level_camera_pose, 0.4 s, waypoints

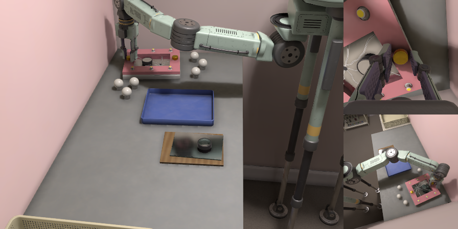R -198 799 1612, 0 100 0, -89 0 45, 33. Base. Camera 860, -1 57 82, 100 2 0
R450700653500600500411500545033 B500500500

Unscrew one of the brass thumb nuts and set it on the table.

R450700653500600500479500598033
